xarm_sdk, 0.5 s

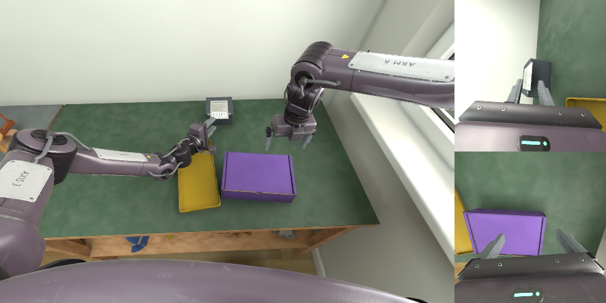R 532 -140 161, 0 0 -100, 17 -99 0, 110. L 673 120 86, 91 -38 -18, -21 -3 -98, 32. Base. Head 6 54. Camera 130 8 670, 58 6 -82, 10 -100 0
right.set_servo_cartesian([532.0, -140.0, 160.6, 179.9, 0.0, 9.7])
right.set_gripper_position(850)
left.set_servo_cartesian([672.6, 120.3, 86.0, -100.7, -6.3, -111.3])
left.set_gripper_position(246)
base.move(0.0, 0.0, 0.0)
head.move(5.6, 54.3)

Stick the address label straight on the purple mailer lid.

right.set_servo_cartesian([531.9, -139.8, 160.6, 179.9, -0.1, 9.7])
left.set_servo_cartesian([702.2, 108.3, 80.7, -98.9, -5.4, -111.5])
